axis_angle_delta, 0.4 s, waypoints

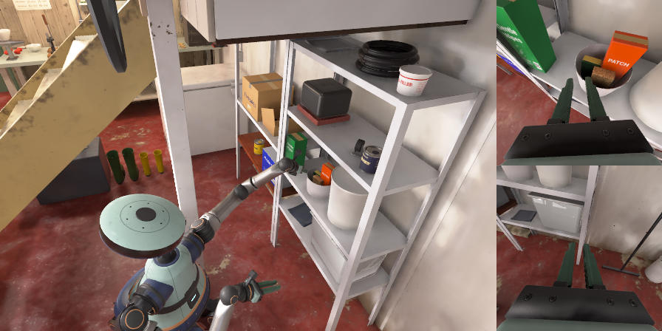R 452 137 830, 52 74 -43, 82 -57 1, 15. L 361 776 946, 22 77 -60, 97 -21 8, 23. Camera 643 -558 1938, -34 74 -59, 91 42 1

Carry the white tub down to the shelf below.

right position: 0.0 0.0 0.0
left position: -1.6 -9.1 2.4; rotation: 0.35 0.17 -0.92 13.1
